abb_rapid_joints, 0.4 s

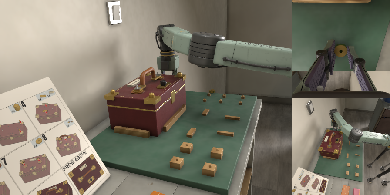R joints -20 101 92 72 79 92 36, 820 -176 848, 0 0 -100, 100 4 0, 24. Torso joints 592. Camera 333 851 1223, 48 -81 -34, -87 -48 -8
MoveAbsJ [-19.6,101.0,92.0,71.7,78.9,91.6,35.6], vmax, fine, tool0;
g_MoveTo 24.3;
Set_torso [591.9];

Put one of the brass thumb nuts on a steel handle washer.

MoveAbsJ [-22.3,106.1,88.4,70.8,75.3,96.7,35.8], vmax, fine, tool0;
g_MoveTo 0.4;
